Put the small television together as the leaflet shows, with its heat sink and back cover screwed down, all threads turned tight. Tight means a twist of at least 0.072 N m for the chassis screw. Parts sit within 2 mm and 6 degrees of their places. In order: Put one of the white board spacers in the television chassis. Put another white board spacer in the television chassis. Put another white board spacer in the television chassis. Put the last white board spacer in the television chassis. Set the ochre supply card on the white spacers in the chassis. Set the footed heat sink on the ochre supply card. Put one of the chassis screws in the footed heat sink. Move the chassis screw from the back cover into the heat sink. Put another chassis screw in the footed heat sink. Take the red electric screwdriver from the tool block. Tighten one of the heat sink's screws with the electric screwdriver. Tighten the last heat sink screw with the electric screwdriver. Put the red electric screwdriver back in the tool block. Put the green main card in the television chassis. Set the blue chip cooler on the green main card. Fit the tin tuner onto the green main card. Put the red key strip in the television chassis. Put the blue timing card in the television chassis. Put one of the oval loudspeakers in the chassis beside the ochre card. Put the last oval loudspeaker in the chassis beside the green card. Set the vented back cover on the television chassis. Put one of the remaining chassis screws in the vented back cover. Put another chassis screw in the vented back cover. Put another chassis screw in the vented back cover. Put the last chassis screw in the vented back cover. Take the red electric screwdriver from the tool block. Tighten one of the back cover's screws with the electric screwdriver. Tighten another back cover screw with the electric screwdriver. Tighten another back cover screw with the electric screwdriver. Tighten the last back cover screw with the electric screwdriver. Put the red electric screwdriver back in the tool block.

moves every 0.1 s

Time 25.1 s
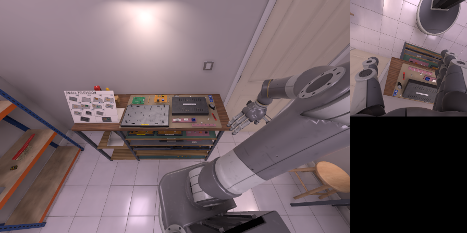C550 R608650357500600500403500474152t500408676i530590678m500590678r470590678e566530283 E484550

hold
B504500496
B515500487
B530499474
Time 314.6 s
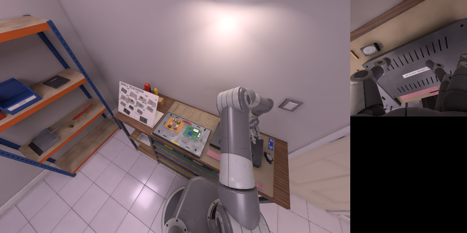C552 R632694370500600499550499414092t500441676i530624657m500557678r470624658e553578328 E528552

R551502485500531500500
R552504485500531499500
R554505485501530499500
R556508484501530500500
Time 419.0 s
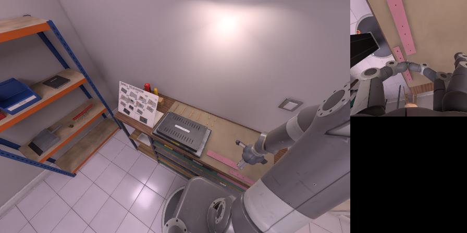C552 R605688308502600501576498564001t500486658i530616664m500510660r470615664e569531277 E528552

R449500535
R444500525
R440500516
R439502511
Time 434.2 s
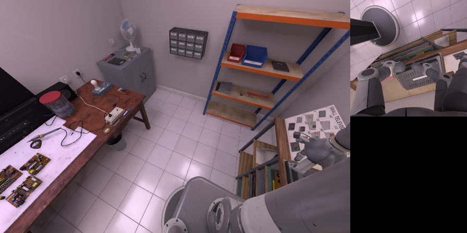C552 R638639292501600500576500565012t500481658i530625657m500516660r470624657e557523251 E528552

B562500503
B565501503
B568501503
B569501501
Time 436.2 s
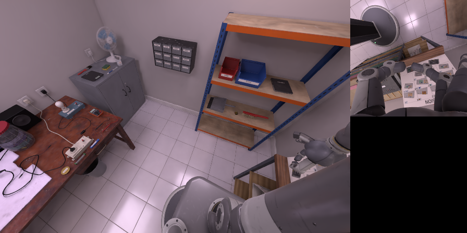C552 R638639292500600500576500565012t500481658i530625657m500516660r470624657e559523254 E528552

B502500478
R501500500 B503500471
R501500499 B504500465
B504500459
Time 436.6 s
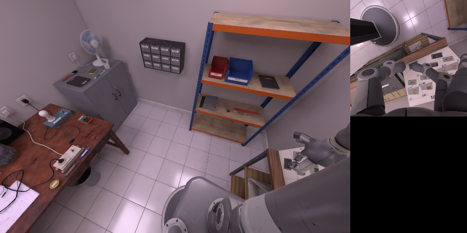C552 R638639292501600500576500565012t500481658i530625657m500516660r470624657e558523254 E528552

B504500454
B505500448
B506500443
B507500438
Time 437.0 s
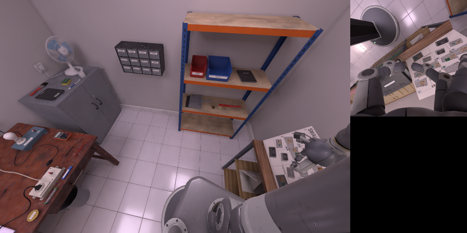C552 R638639292500600500576500565012t500481658i530625657m500516660r470624657e558523254 E528552

B507500433
R500500499 B507500429
B508500426
B508500424
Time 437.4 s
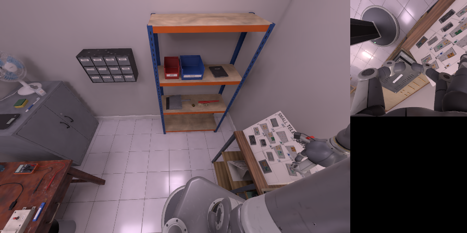C552 R638639291500600500576500565012t500481658i530625657m500516660r470624657e558523254 E528552

B508500421
B509500419
B509500417
R501500500 B509500416
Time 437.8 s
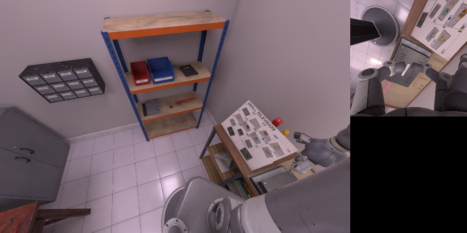C552 R638639291500600500576500565012t500481658i530625657m500516660r470624657e558523254 E528552

B508500417
B508500418
B509500419
B509500421
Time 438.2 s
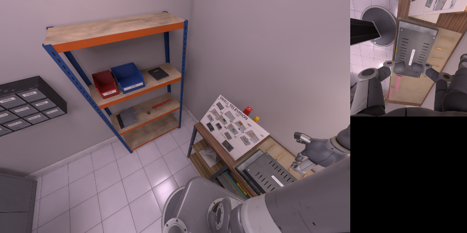C552 R638639291500600500576500565012t500481658i530625657m500516660r470624657e558523254 E528552

B508500423
B508500426
B508500430
B507500433
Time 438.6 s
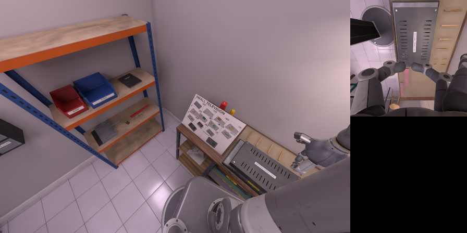C552 R638639291500600500576500565012t500481658i530625657m500516660r470624657e558523254 E528552

B506500438
R499500500 B506500444
B506500450
B505500456
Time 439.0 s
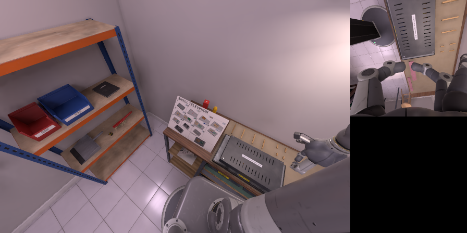C552 R638639292500600500576500565012t500481658i530625657m500516660r470624657e559523254 E528552

B504500462
B503500468
B503500475
B502500482
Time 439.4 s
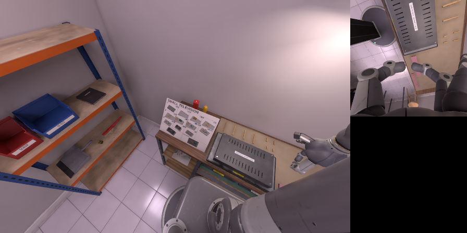C552 R638639292500600500576500565012t500481658i530625657m500516660r470624657e559523254 E528552

R499500501 B502500489
hold
hold
hold
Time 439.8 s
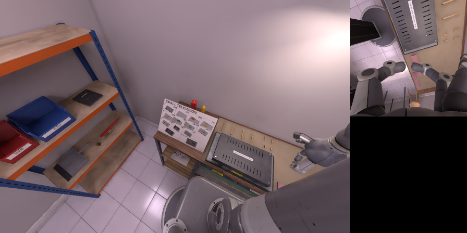C552 R638639292500600500576500565012t500481658i530625657m500516660r470624657e559523254 E528552

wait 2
Rt500497503i500498501m500503502r500499501
Rt500483514i500491507m500518513r500491507
Rt500458522i500479515m500545521r500479515
Rt500440517i500473517m500561516r500471518
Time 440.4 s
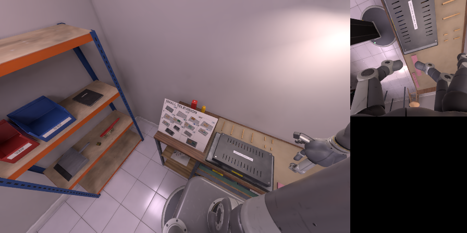C552 R638639292500600500576500565043t500467670i530617663m500533673r470616663e559523254 E528552

Rt500442507i500474515m500556505r500474515
Rt500463499
Rt500479496m500516497
Rt500491497r500497501
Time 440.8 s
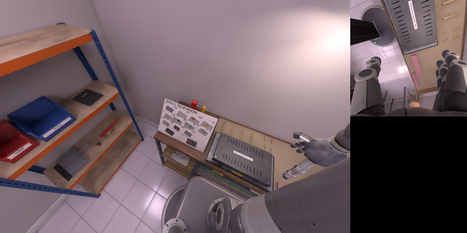C552 R638639292500600500576500565152t500412678i530592677m500588679r470592678e559523254 E528552

hold
R496498505t500506499i500491500m500491500r500491500
R488495515500499500500t500511499i500487500m500488500r500488500
R479493526500498500500i500488500m500489500r500489500
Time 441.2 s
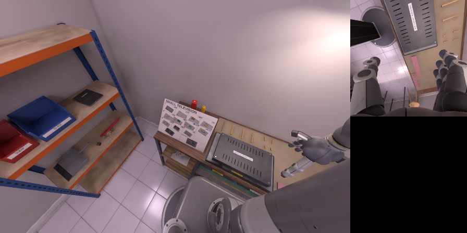C552 R635638295500600500576500565145t500414677i530583678m500582679r470583679e558523253 E528552

R473491535500497499500t500509499i500489499m500490499r500490499
R469490543499496499500t500507500i500488500m500490500r500489500
R467490549499495500500t500507500i500488500m500489500r500489500
R467492553500495500500t500507500i500488500m500489500r500488500
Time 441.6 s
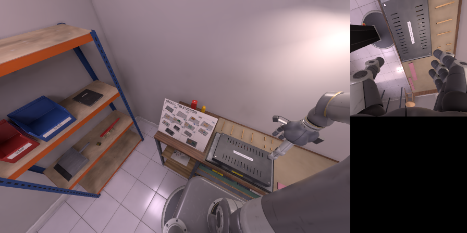C552 R624634310502600499573500569125t500423676i530571678m500572678r470571678e555522254 E528552

R468494555500494499500t500507500i500488500m500489500r500489500
R470495555500494499500t500507500i500488500m500489500r500489500
R472497556500494499500t500508500i500488500m500489500r500488500
R473499557500494500500t500509500i500488500m500489500r500488500
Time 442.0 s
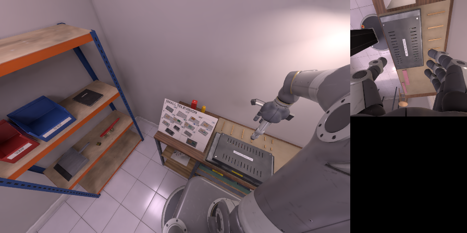C552 R611631335503600498566499575105t500430676i530556678m500559678r470558678e554525265 E528552

R473500557500493500500t500510500i500488500m500489500r500488500
R471500556500493499500t500511500i500495500m500488500r500489500
R468500554501493498500t500511500i500495500m500495500r500495500
R464500550501493499500t500511500i500496500m500495500r500495500
